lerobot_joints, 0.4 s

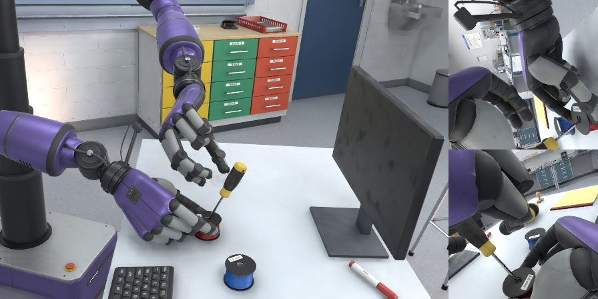R joints 4 7 -6 77 -45 -17 120, 859 -364 40, 73 43 -53, 55 -83 10, 33, tips 26 41 217, 26 123 219, 11 79 109, -18 75 98, -39 73 89. L joints 59 -6 -93 48 -31 7 28, 855 -339 181, 76 -39 -52, 40 91 -10, 56, tips 26 -41 218, 42 -123 220, 11 -123 219, -17 -70 116, -37 -68 104. Torso joints 703. Camera 1075 -1304 722, -18 88 -44, 97 23 8
{"right_j1.pos": 3.6, "right_j2.pos": 6.6, "right_j3.pos": -6.3, "right_j4.pos": 76.9, "right_j5.pos": -44.6, "right_j6.pos": -17.1, "right_j7.pos": 120.3, "right_grip.pos": 20, "right_thumb_x.pos": 25.9, "right_thumb_y.pos": 41.1, "right_thumb_z.pos": 217.0, "right_index_x.pos": 25.9, "right_index_y.pos": 122.7, "right_index_z.pos": 218.9, "right_middle_x.pos": 11.1, "right_middle_y.pos": 78.7, "right_middle_z.pos": 109.5, "right_ring_x.pos": -17.8, "right_ring_y.pos": 75.4, "right_ring_z.pos": 98.2, "right_little_x.pos": -38.6, "right_little_y.pos": 73.0, "right_little_z.pos": 89.4, "left_j1.pos": 58.7, "left_j2.pos": -6.0, "left_j3.pos": -92.9, "left_j4.pos": 48.4, "left_j5.pos": -31.5, "left_j6.pos": 6.6, "left_j7.pos": 28.3, "left_grip.pos": 33, "left_thumb_x.pos": 26.4, "left_thumb_y.pos": -40.9, "left_thumb_z.pos": 218.0, "left_index_x.pos": 41.8, "left_index_y.pos": -122.9, "left_index_z.pos": 219.7, "left_middle_x.pos": 11.0, "left_middle_y.pos": -123.0, "left_middle_z.pos": 219.2, "left_ring_x.pos": -17.4, "left_ring_y.pos": -70.3, "left_ring_z.pos": 115.8, "left_little_x.pos": -37.3, "left_little_y.pos": -68.5, "left_little_z.pos": 104.4, "t1.pos": 703.0}

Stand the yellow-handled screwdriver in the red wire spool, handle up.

{"right_j1.pos": 3.5, "right_j2.pos": 6.6, "right_j3.pos": -6.2, "right_j4.pos": 77.0, "right_j5.pos": -44.7, "right_j6.pos": -17.1, "right_j7.pos": 120.2, "right_grip.pos": 11, "right_thumb_x.pos": 28.2, "right_thumb_y.pos": 66.2, "right_thumb_z.pos": 211.0, "right_index_x.pos": 29.9, "right_index_y.pos": 97.7, "right_index_z.pos": 212.8, "right_middle_x.pos": 11.1, "right_middle_y.pos": 78.5, "right_middle_z.pos": 109.4, "right_ring_x.pos": -18.2, "right_ring_y.pos": 76.0, "right_ring_z.pos": 97.8, "right_little_x.pos": -37.2, "right_little_y.pos": 72.2, "right_little_z.pos": 89.9, "left_j1.pos": 59.8, "left_j2.pos": -5.9, "left_j3.pos": -94.3, "left_j4.pos": 49.3, "left_j5.pos": -27.9, "left_j6.pos": 2.6, "left_j7.pos": 33.2, "left_grip.pos": 33, "left_thumb_x.pos": 26.5, "left_thumb_y.pos": -40.8, "left_thumb_z.pos": 218.0, "left_index_x.pos": 41.8, "left_index_y.pos": -123.0, "left_index_z.pos": 219.7, "left_middle_x.pos": 10.9, "left_middle_y.pos": -123.1, "left_middle_z.pos": 219.2, "left_ring_x.pos": -17.5, "left_ring_y.pos": -70.4, "left_ring_z.pos": 115.8, "left_little_x.pos": -37.0, "left_little_y.pos": -68.8, "left_little_z.pos": 104.2, "t1.pos": 703.0}
